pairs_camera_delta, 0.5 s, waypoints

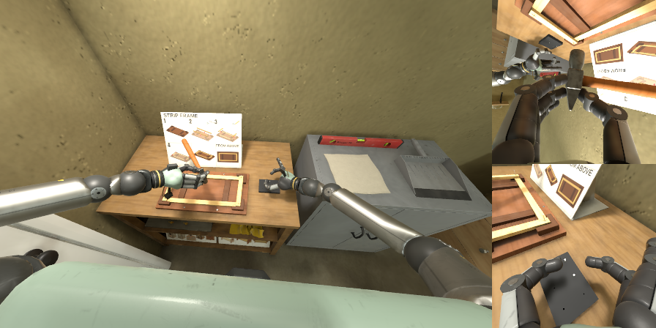R 114 65 842, -68 -14 72, 56 -74 38, 31, tips 0 -25 129, 23 103 129, 0 24 131, -23 103 129. L -185 35 663, 71 -10 70, -62 -57 54, 13, tips 0 13 144, 23 -18 145, 0 -18 145, -23 -31 147. Base. Head 5 52. Camera 765, 0 -62 -79

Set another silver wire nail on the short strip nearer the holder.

R: position x=+10 y=+2 z=+4 rotation rx=-2.6 ry=+0.7 rz=+4.2 grip=+1 thumb thumb_x=+0 thumb_y=+0 thumb_z=+0 index index_x=+0 index_y=-1 index_z=+0 middle middle_x=+0 middle_y=+0 middle_z=+0 ring ring_x=+0 ring_y=-1 ring_z=+0 | L: position x=+0 y=+0 z=-1 rotation rx=+0.1 ry=+0.0 rz=+0.0 grip=-13 thumb thumb_x=+0 thumb_y=-19 thumb_z=-9 index index_x=+0 index_y=+13 index_z=-5 middle middle_x=+0 middle_y=+15 middle_z=-5 ring ring_x=+0 ring_y=+0 ring_z=+0 | base forward=+0 left=+0 turn_left=+0.0
